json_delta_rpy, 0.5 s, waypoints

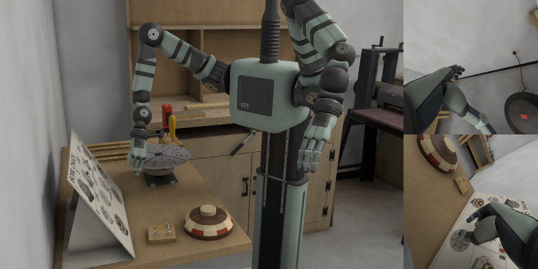R 450 -257 121, 19 -15 -97, 61 79 -1, 12, tips 12 22 104, 13 57 105, 5 36 62, -8 34 55. L 416 351 319, -1 1 -100, -98 -18 0, 81, tips 13 31 88, 18 -110 90, 4 -111 90, -11 -111 88. Base. Camera 1191 690 654, -71 -63 -32, -66 75 1

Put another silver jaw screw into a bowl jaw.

{"right": {"position": {"x": 60.0, "y": 132.8, "z": -37.6}, "rotation": {"roll": -0.9, "pitch": -1.2, "yaw": -26.5}, "thumb": {"thumb_x": 0.2, "thumb_y": 0.7, "thumb_z": 0.0}, "index": {"index_x": -0.1, "index_y": -0.5, "index_z": 0.0}, "middle": {"middle_x": 0.0, "middle_y": 0.0, "middle_z": 0.1}, "ring": {"ring_x": 0.0, "ring_y": 0.0, "ring_z": -0.6}}, "left": {"position": {"x": -0.2, "y": 1.3, "z": -0.4}, "rotation": {"roll": -0.1, "pitch": 0.0, "yaw": 0.0}, "thumb": {"thumb_x": 0.1, "thumb_y": 0.1, "thumb_z": 0.0}, "index": {"index_x": -0.1, "index_y": -0.5, "index_z": 0.1}, "middle": {"middle_x": 0.0, "middle_y": 0.7, "middle_z": 0.3}, "ring": {"ring_x": 0.0, "ring_y": -0.2, "ring_z": -0.1}}, "base": {"forward": 0.0, "left": 0.1, "turn_left": 0.0}}
